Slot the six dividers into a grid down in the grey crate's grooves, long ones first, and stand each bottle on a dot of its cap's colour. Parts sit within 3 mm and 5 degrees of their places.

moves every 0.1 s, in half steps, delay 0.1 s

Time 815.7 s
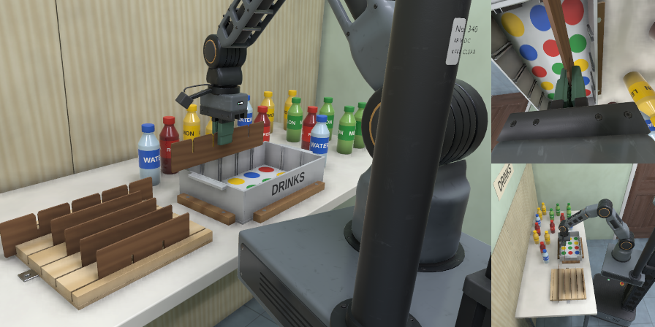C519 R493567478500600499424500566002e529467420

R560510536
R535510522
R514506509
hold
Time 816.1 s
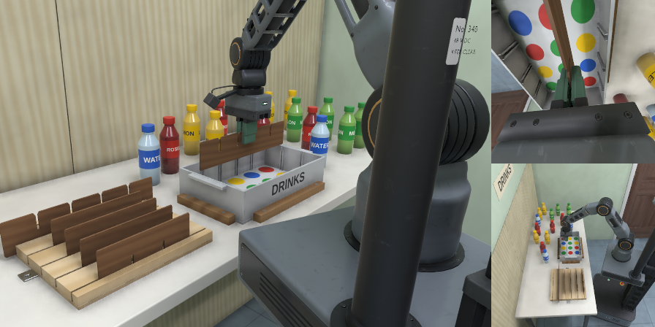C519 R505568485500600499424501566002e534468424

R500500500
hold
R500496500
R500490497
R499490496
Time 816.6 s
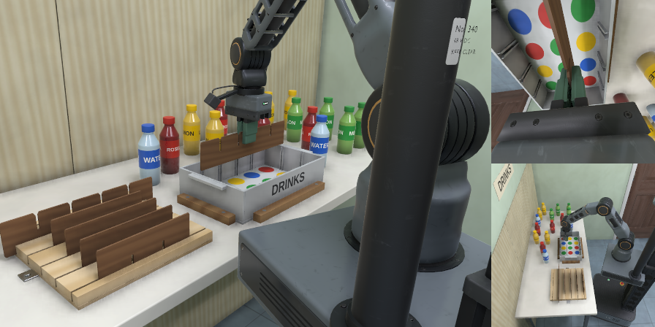C519 R505568485500600499424501566002e534468424

R499494499
hold
hold
R500502500
R500510500
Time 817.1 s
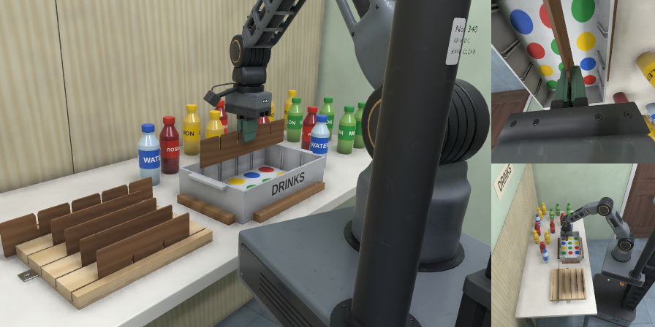C519 R504567485500600499424501566002e535467423

R501520499
R501524499
R500526500
R499534501
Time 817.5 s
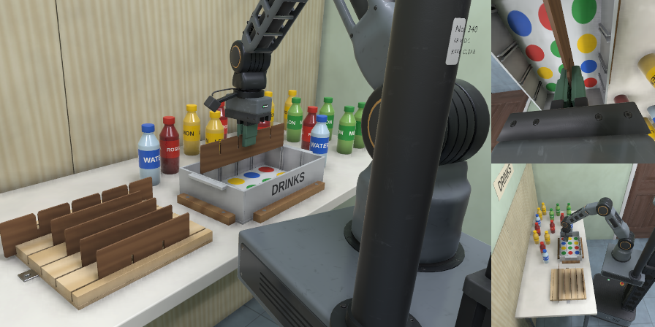C519 R505570485500600499424501566002e534469424

R500544500
R500552500
R500554500
R500544500
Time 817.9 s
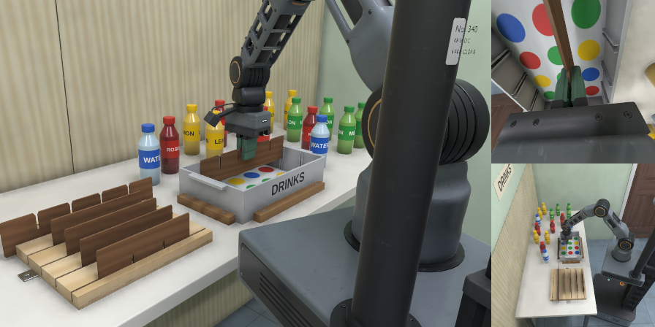C519 R505579485500600499424501566002e532473428

R500530500500500500512
R500514500
hold
hold
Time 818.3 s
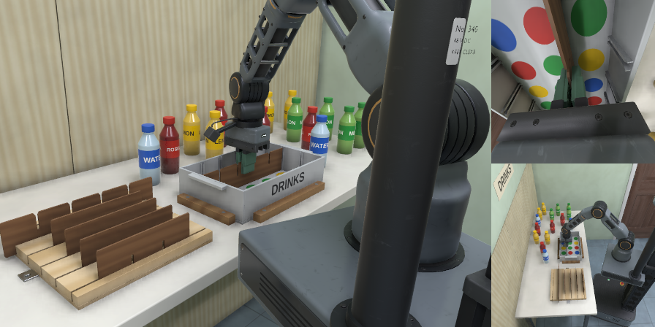C519 R505586485500600499424501565002e531476431

hold
hold
hold
hold
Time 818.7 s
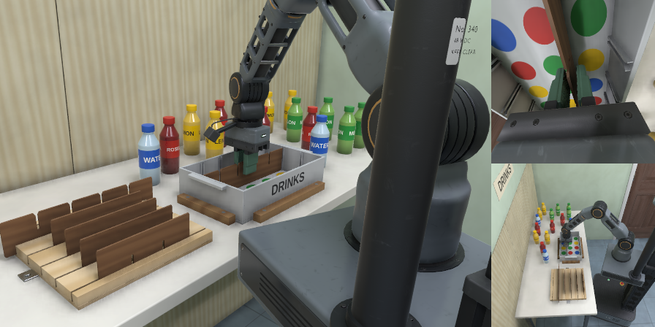C519 R505586485500600499424501565014e531476431

R500486500500500500518
R500470500
R500454500
R497448497
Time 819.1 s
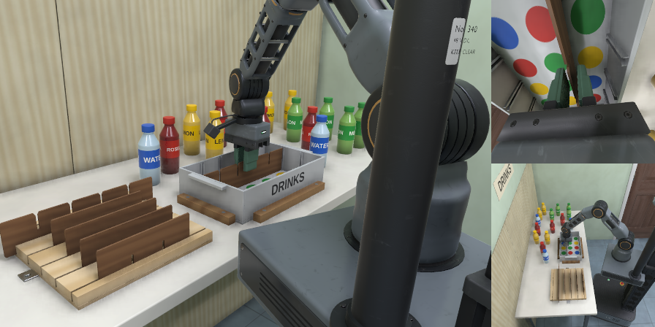C519 R505583485500600499424501565020e531474430

R480450486
R461458471
R437474452
R422490439
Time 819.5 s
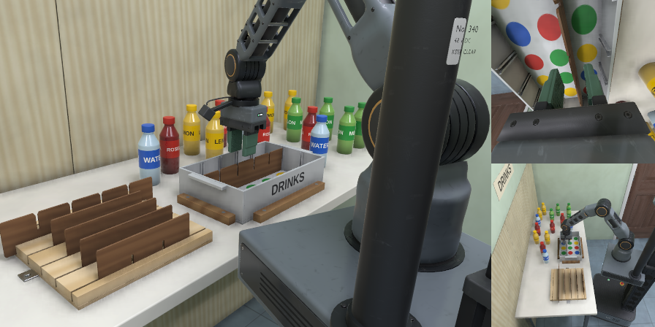C519 R499572481500600500425501566032e530469422

R412500432
R412502432
R412504432
R412504432
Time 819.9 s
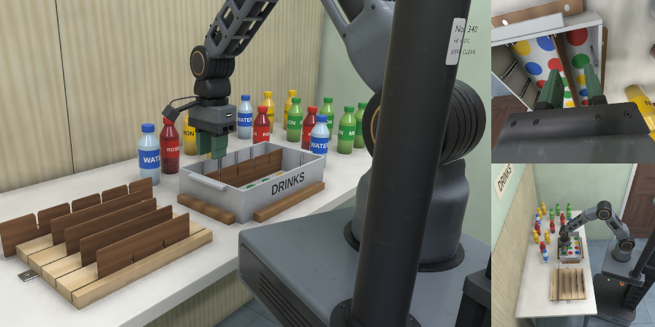C519 R481572466501600500424501566032e522468416

R412504432
R413504434
R413504434
R412504432
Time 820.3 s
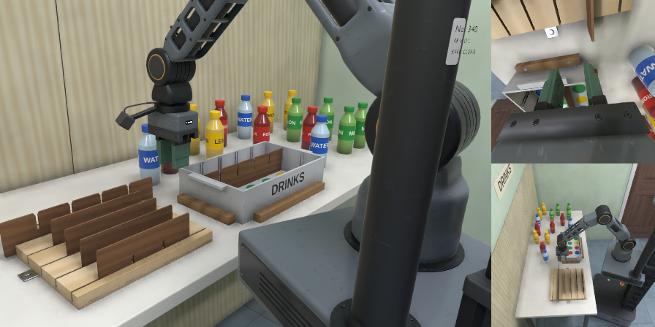C519 R464573454501600500425501566032e516470412

R413504434
R413504434
R413504434
R416506436
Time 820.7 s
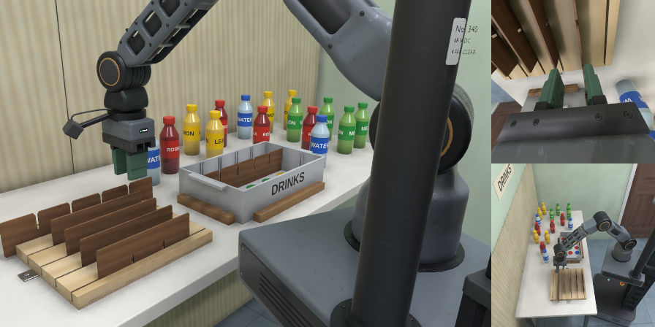C519 R446574439501600500425501566032e506475406

R434512449
R457514467
R479510484
hold
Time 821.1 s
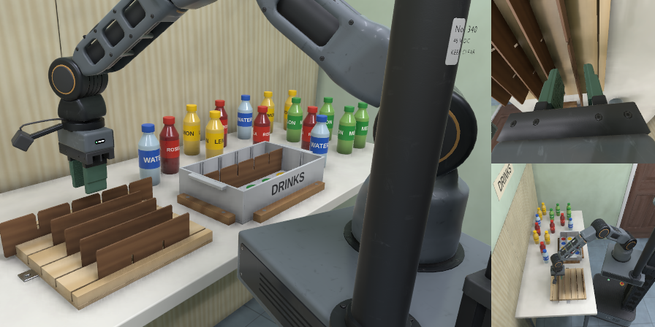C519 R431576428501600500425501566032e498481402

hold
R501498501
hold
hold
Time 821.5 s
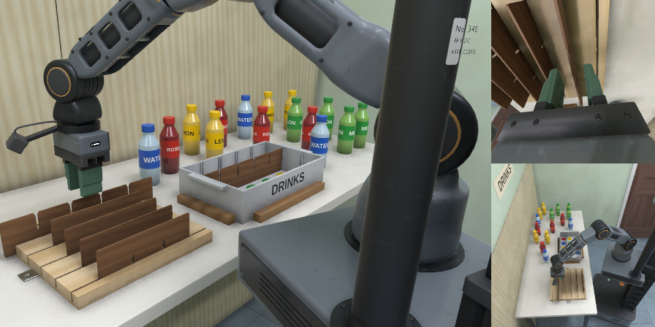C519 R430576427500600500425501566032e498482401

R501522501500500500484
R501546501
R500556500501500499500
R500548500
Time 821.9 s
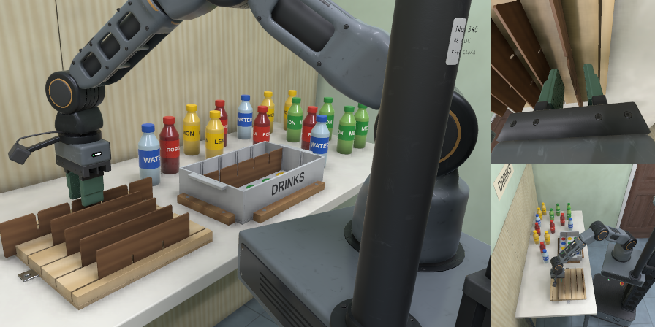C519 R431583428501600500425501566032e496484402

R500528500
hold
hold
R501498499500500500484
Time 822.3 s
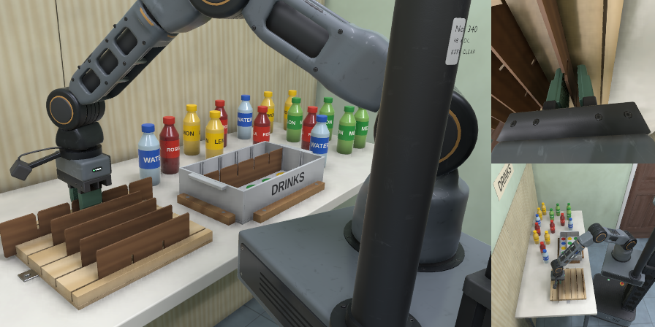C519 R431588428501600500424500566016e494487403

hold
hold
hold
R499496501
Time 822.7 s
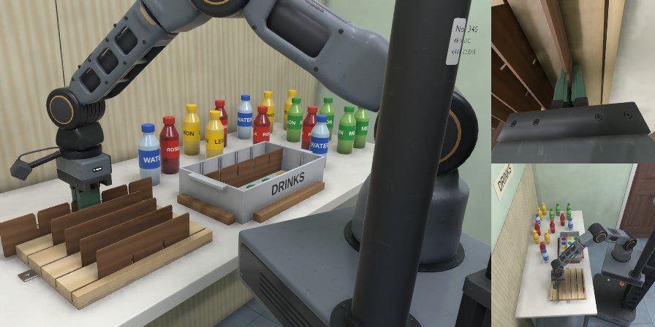C519 R431588427501600500424500566003e494487403

R499474501
R503448503
R517428512
R536424520
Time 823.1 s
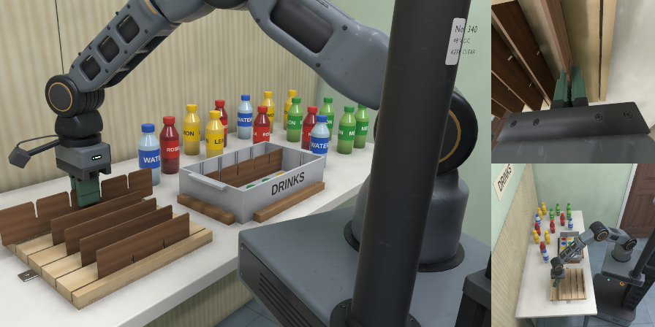C519 R431580428501600500424500566003e496485402

R558432531
R574448539
R584468547
R590482549
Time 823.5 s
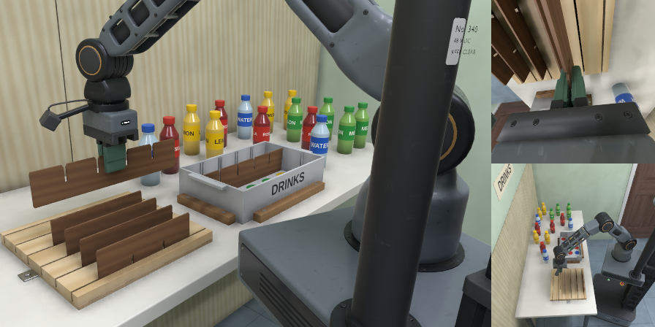C519 R444567435500600500424500566003e506473403

R591492551500500500500
R594498551
R594500551
R593500552
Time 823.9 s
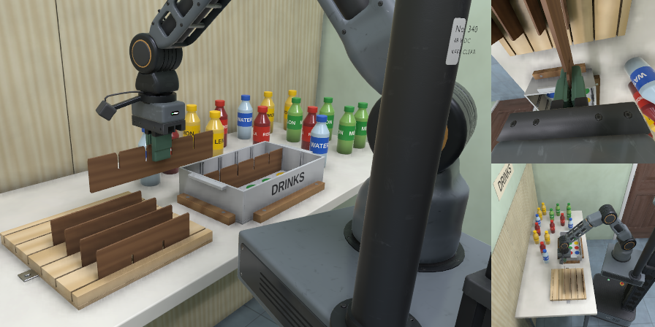C519 R464566446500600500424500566003e518466406

R591500551
R593502552
R593500552
R594500551
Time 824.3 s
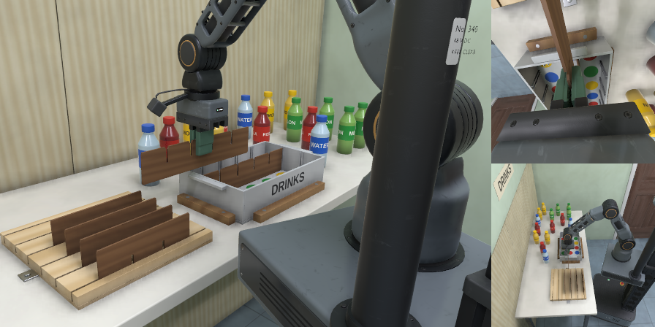C519 R483566457500600500424500565003e527462409

R593500550
R591502551
R590502552
R586504548
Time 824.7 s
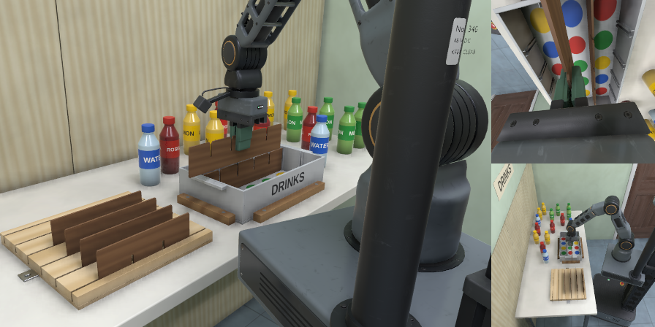C519 R503566468500600500424500565003e535461412

R567508538
R545512526
R521510513
R507504504
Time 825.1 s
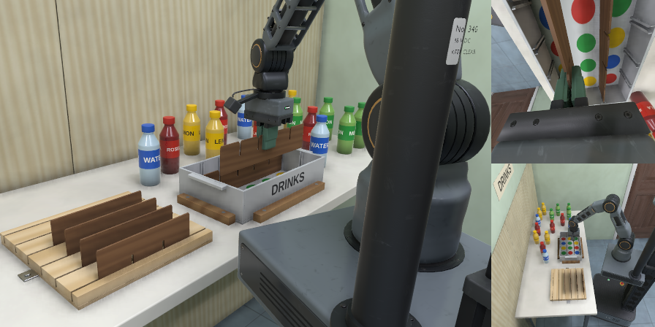C519 R516568475500600500424500565003e540461416

hold
hold
R497508500
R499518499
R499524499
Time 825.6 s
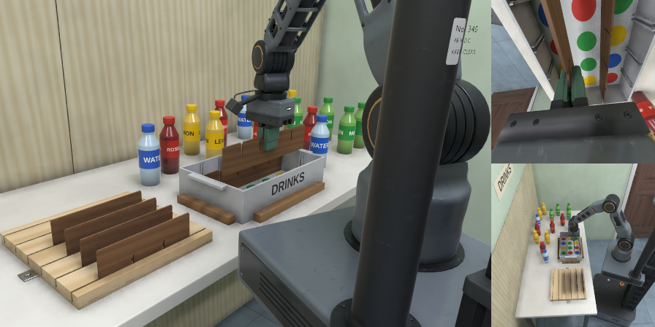C519 R516569475500600500424500565003e540462417

R500526500
R500536500
R500546500
R500552500
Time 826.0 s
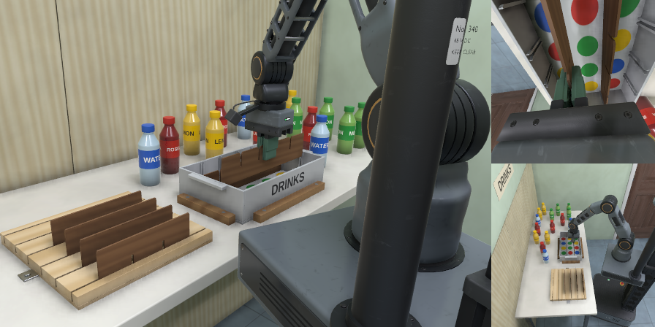C519 R516577475500600500424500565003e538465422

R500552500
R500542500
R500528500500500500512
R500512500
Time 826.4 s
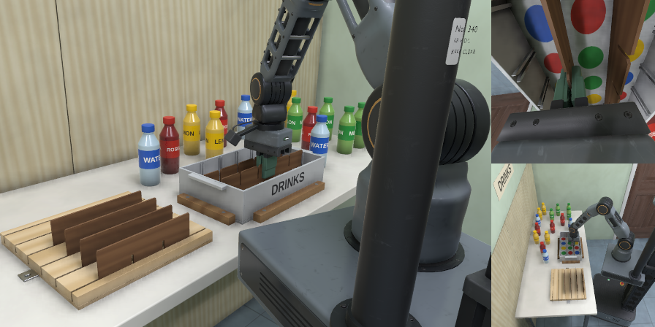C519 R516586475500600500424501565003e536469426

R500504500
hold
hold
hold
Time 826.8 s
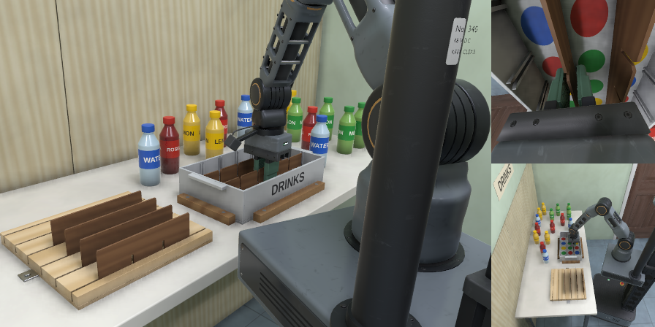C519 R516588475500600500424500565015e536470427

hold
hold
R500482500500500500518
R500464500
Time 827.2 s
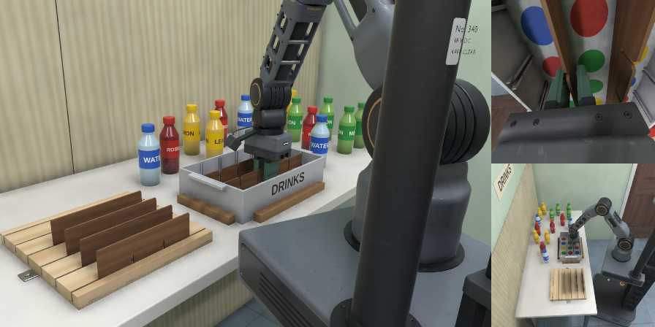C519 R516587475500600500424501565015e536470427

R500448500
R499442499
R493454496500492500500
R486472488500482500500
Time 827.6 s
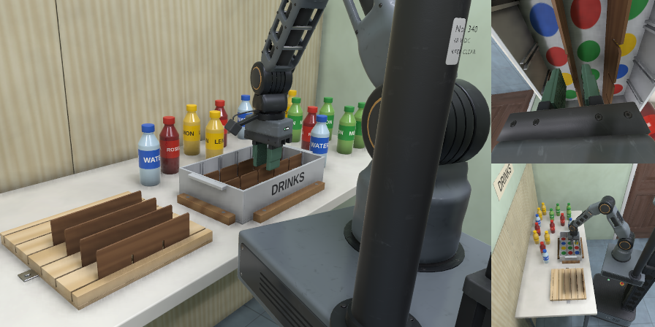C519 R516578475500600500424500565031e538465422

R476484484500472500500
R471490478500466500500
R468494475500464500500
R466496477500462500500
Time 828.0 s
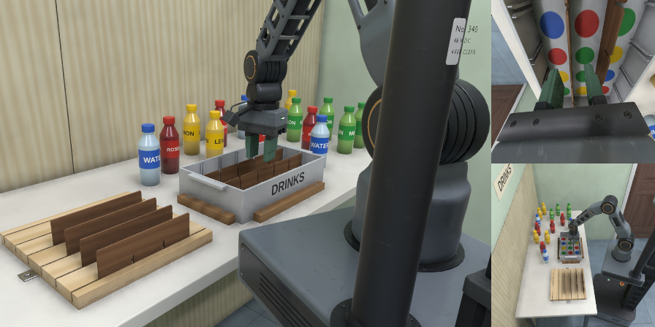C519 R511573471500600500412500547033e537463417

R466498477500460500500
R468500478499460501500
R468500478499462501500
R466500477500462500500
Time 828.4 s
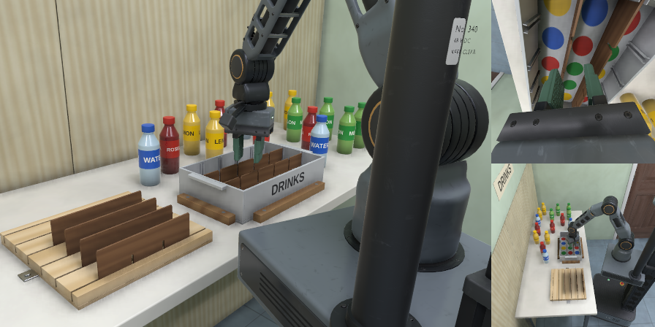C519 R504573467500600500403500524033e535462415

R468500475500462500500
R468500475500462500500
R466500477500462500500
R466502477500462500500
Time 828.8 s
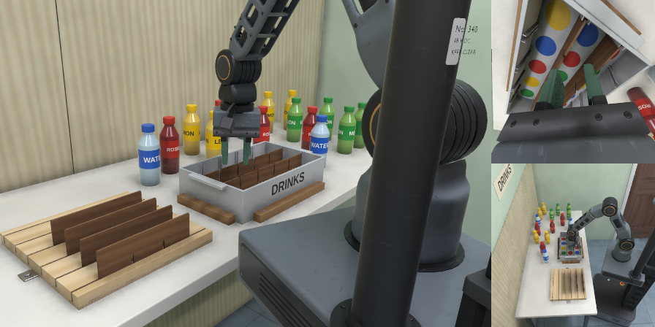C519 R497573462500600500400500495033e532462413

R466502477500462500500
R466500477500462500500
R466500477500460500500
R469502477500462500500
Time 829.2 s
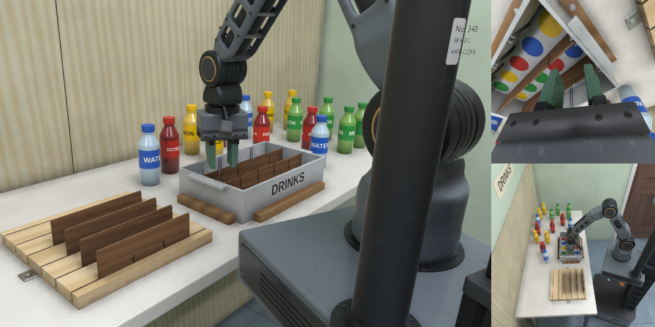C519 R490573457501600500406501467033e529463411

R468502475499462501500
R466500477499462501500
R466500477500462500500
R466500477500462500500
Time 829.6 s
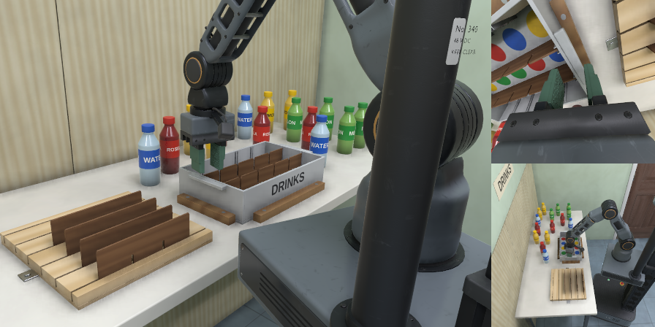C519 R483573451500600500419500442033e526463409

R468500475500462500500
R468500478500462500500
R468500478500462500500
R466502477500462500500
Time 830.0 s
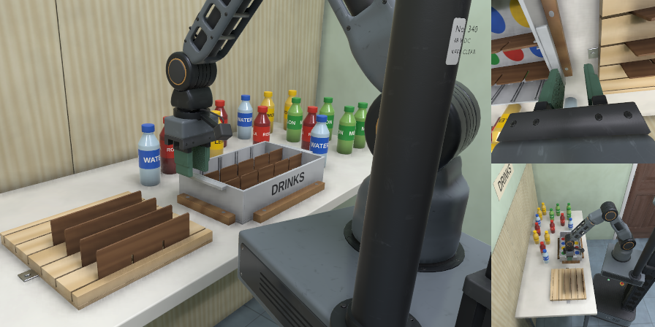C519 R476573446501600500439501421033e522464407

R468502475500462500500
R466500477500460500500
R466500477499460501500
R468502475499462501500
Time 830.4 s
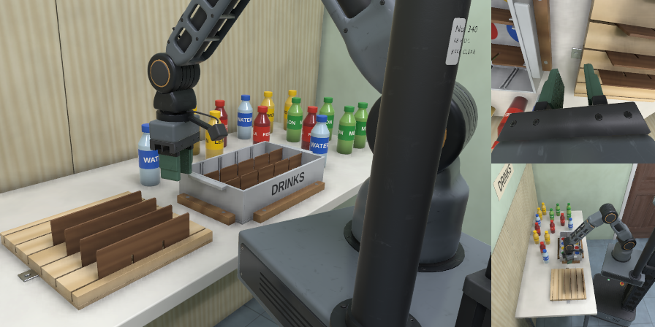C519 R469573441501600501464501407033e519465405

R468500475500462500500
R468500478500462500500
R466500477500462500500
R466500477500462500500
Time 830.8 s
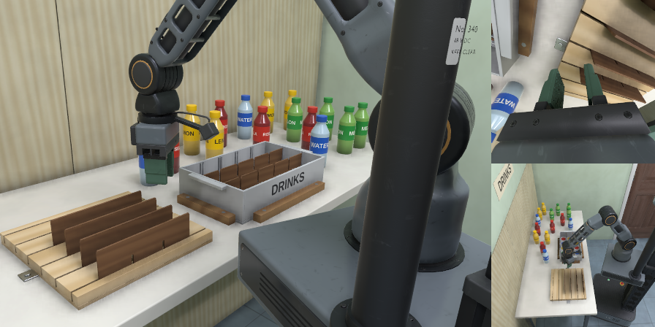C519 R462574436501600500492500400033e515466404

R468502475500462500500
R468502478500462500500
R468500478500462500500
R466500477499462501500
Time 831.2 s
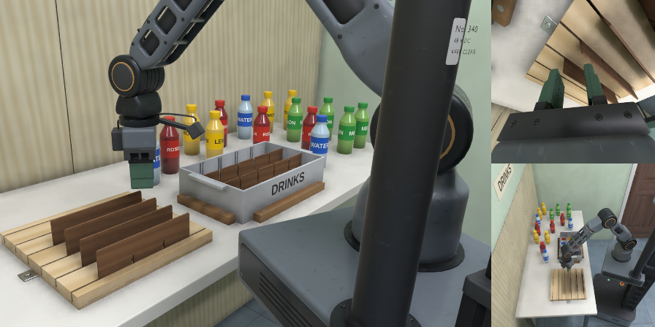C519 R455574431501600500521500402033e512468402

R468500475499462501500
R468502475500462500500
R468502475500462500500
R466504477500462500500
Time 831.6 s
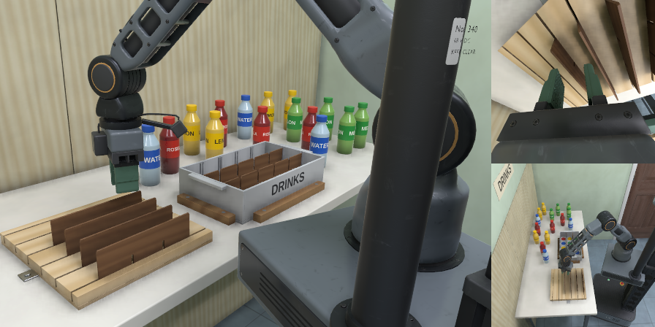C519 R447574426501600500551500414033e507471399

R468504478500462500500
R472506480500466500500
R478506486499474501500
R485508490499482501500
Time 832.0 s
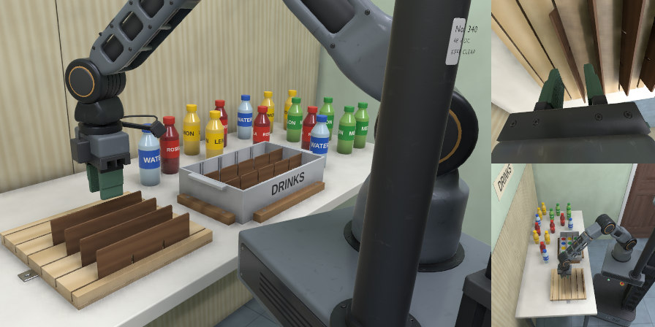C519 R440575421501600500571500430033e503474398

hold
R499502499
R500500500
hold
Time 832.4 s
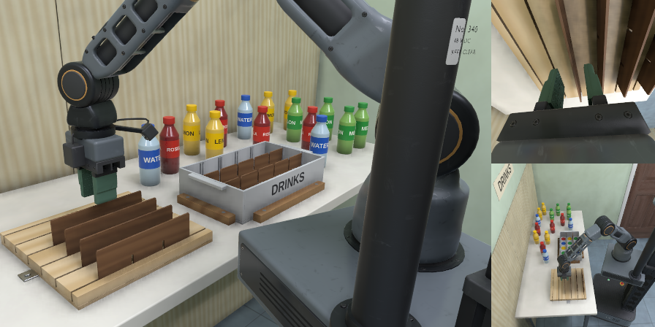C519 R439576420500600500575500434033e503475398

R500504500500500500484
R500522500
R499544499501498501500
R499554499
R500548500
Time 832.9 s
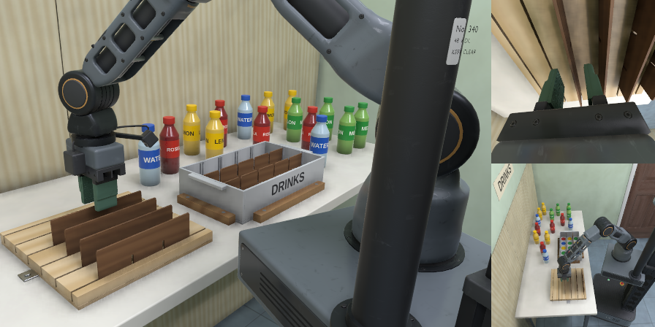C519 R439581420500600500576500435033e501477398

R500528500
hold
hold
R500498500500500500481
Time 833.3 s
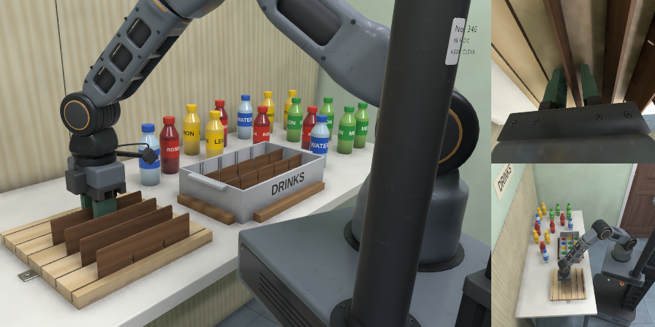C519 R439588420500600500576501435019e498480399

hold
hold
hold
R499496501500500500500
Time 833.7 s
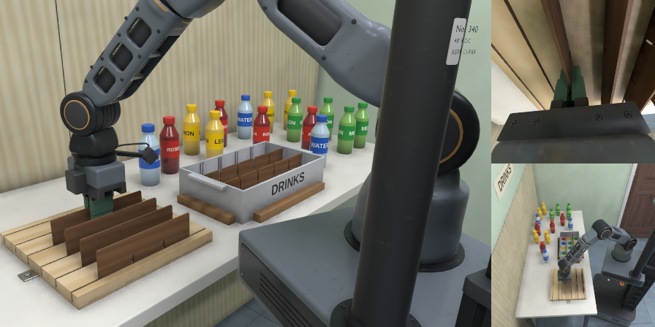C519 R439588420500600500576500435003e498480399

R499474501
R503450503500502500500
R520440517501510501500
R539444535501520501500
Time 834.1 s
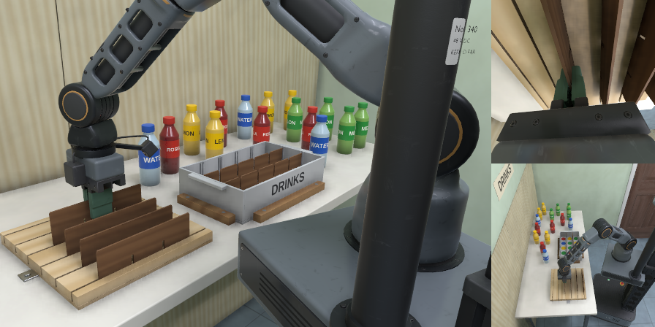C519 R439582420500600500575500434002e500478398

R557452550500528500500
R568460559499534499500
R574470565499538499500
R574476565500540497500
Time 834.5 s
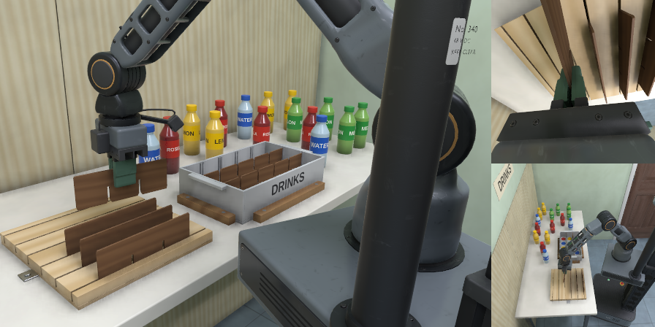C519 R450572430499600500561501421002e510469401

R574482565501538499500
R574486565501538499500
R573490566500538500500
R573494566500538500500
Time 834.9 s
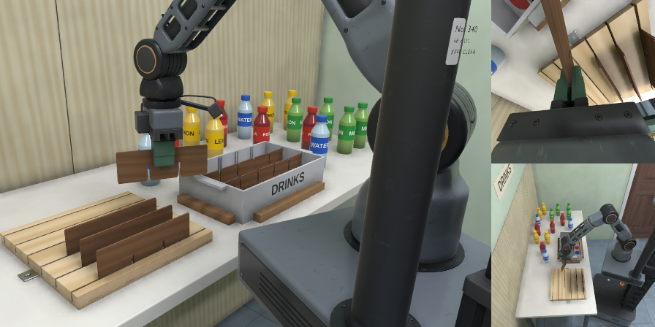C519 R466568443500600500536500407002e520464405

R574498565500538500500
R574498565501538499500
R574498565501538499500
R573500566500538500500
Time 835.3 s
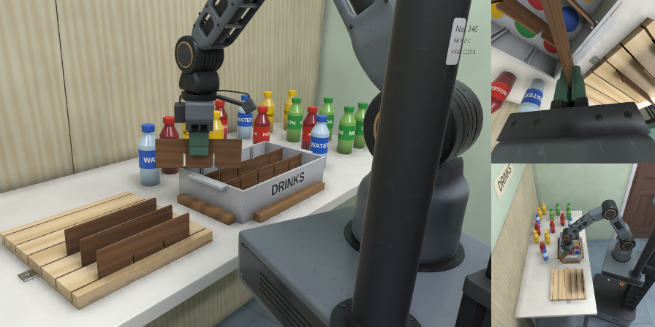C519 R481567457500600500509500400002e527463410

R573500566500538500500
R574500565500538497500
R574498565500538497500
R573498566500538500500
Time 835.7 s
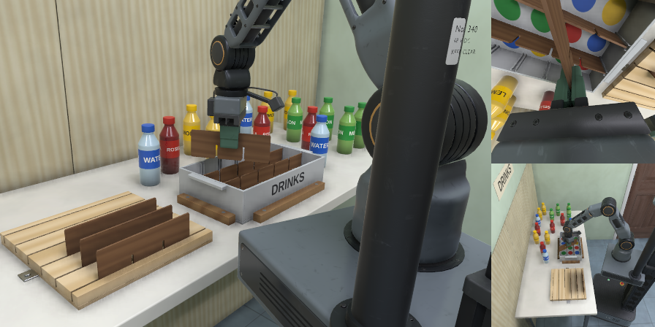C519 R497567471500600500480500402002e533463416

R574498565500538500500
R574498565500538500500
R574500565501538499500
R568504562501536499500
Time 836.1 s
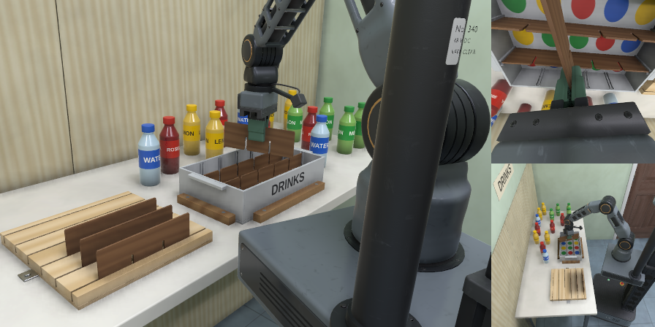C519 R513566486500600500453500411002e538466422

R554508548501528499500
R538510533500520500500
R520508517500510500500
hold
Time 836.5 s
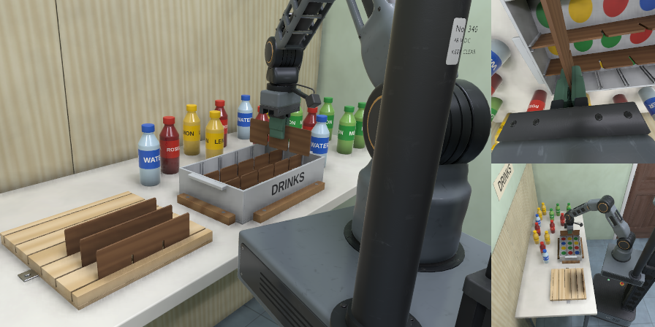C519 R525568496500600500436500424002e543469429

R500500500
hold
R500502500
R497510500
